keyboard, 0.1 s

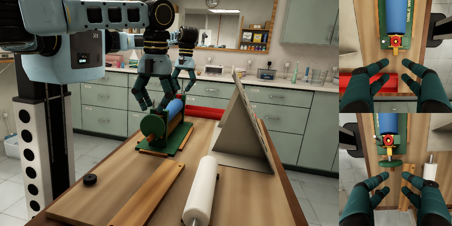R -31 151 591, 2 100 5, 96 -1 -29, 25, tips 18 -21 131, 19 21 131, -19 21 131, -19 -21 131. L 69 169 990, -2 100 -7, -96 0 27, 25, tips 19 20 131, 19 -21 131, -19 -21 131, -19 21 131. Base. Camera 340, 2 28 96, 100 -6 0

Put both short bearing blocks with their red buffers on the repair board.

R> f6 w4 L> a1 s2
